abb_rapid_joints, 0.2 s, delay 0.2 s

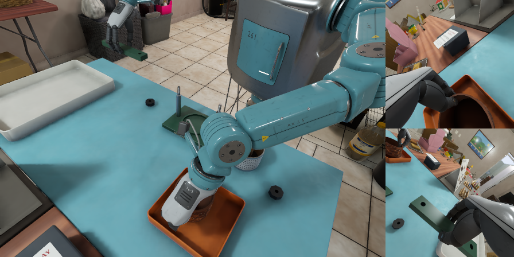R joints 120 63 -110 109 78 -51 32, 556 -274 207, 0 0 -100, 94 34 0, 29, tips 16 24 124, 21 68 125, 4 69 125. L joints 97 32 -106 54 85 -52 48, 685 282 71, -19 -19 -96, -93 -29 24, 0, tips 14 -38 124, 20 -49 125, 5 -49 125. Torso joints 230. Base. Camera 806 447 517, -46 -56 -69, -80 59 6
T_ROB_R: MoveAbsJ [119.9,63.1,-110.3,109.4,77.9,-51.0,32.0], vmax, fine, tool0;
T_ROB_R: g_MoveTo 29.0;
T_ROB_R: Set_thumb [15.8,24.4,124.1];
T_ROB_R: Set_index [21.0,68.0,125.4];
T_ROB_R: Set_middle [4.5,68.7,124.7];
T_ROB_L: MoveAbsJ [96.9,31.5,-105.6,53.7,85.2,-51.8,47.8], vmax, fine, tool0;
T_ROB_L: g_MoveTo 0.0;
T_ROB_L: Set_thumb [14.2,-38.1,124.2];
T_ROB_L: Set_index [19.7,-48.6,125.0];
T_ROB_L: Set_middle [4.5,-48.9,124.8];
Set_torso [229.6];
Set_base [0.0,0.0,0.0];

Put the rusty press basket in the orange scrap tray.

T_ROB_R: MoveAbsJ [119.9,63.2,-110.3,109.5,78.0,-51.1,31.9], vmax, fine, tool0;
T_ROB_R: g_MoveTo 13.9;
T_ROB_R: Set_thumb [17.2,43.4,119.1];
T_ROB_R: Set_index [20.9,54.6,121.2];
T_ROB_R: Set_middle [3.8,62.7,122.6];
T_ROB_L: MoveAbsJ [95.0,30.7,-105.3,52.0,84.8,-50.5,47.4], vmax, fine, tool0;
T_ROB_L: Set_thumb [17.8,-59.1,115.3];
T_ROB_L: Set_index [19.0,-35.5,118.6];
T_ROB_L: Set_middle [4.8,-43.4,121.8];
Set_base [0.0,-0.1,0.0];
